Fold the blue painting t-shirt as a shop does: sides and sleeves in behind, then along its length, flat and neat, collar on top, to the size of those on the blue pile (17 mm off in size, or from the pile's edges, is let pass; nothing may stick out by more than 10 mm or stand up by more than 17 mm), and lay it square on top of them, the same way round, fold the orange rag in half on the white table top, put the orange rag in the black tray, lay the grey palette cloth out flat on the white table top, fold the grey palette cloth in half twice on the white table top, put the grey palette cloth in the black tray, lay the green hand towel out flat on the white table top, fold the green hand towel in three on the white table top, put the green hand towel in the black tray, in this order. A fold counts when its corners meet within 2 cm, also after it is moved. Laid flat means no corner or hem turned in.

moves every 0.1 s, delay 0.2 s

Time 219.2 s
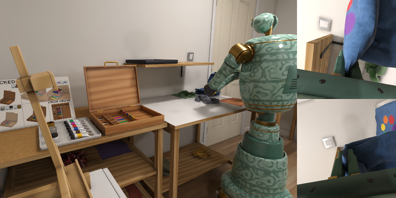C513 R681534679448504585502600497008e770508664 L652533663461503592501600497008e615555577

R498500521501498501500 L499500519
R498500521501498501500 L500501519501499501500
R499499520501498500500e503485502 L500500518501498501500
R499500520501498500500e502486502 L499500518
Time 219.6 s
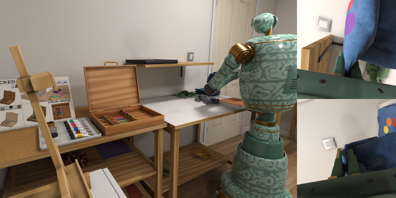C513 R680534686447502585501600498008e771505665 L651534669459502591501600498008e616554580

R499500520501498501500e502490501 L499500518501499500500
R499500520e501493500 L499500518501498500500
R499500520501498500500e501492500 L499500518
R498500520e499492501 L499500518500499501500
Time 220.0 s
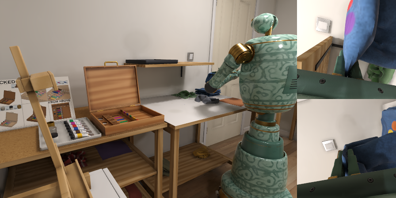C513 R680534695444501583500600500008e772500665 L651534678457501590500600499008e618552585

R495500521500499500500e496493502 L496501519500499501500
R492500521500499500500e493495502 L492500520501499500500
R491500521500499500500e490495502 L491500520500499500500
R491499521 L491500520500499500500
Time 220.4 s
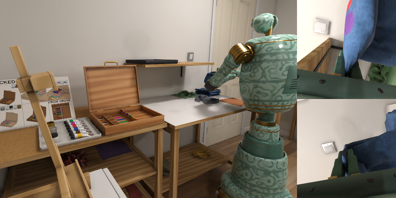C513 R678535704443500582500600500008e771497666 L649534686454500589500600500008e621550590

R491500521500499500500 L491500520
R491500521 L490500520500499500500
R491500521500499500500 L491500519e500488511
R491500521500499500500 L491500519e500487511
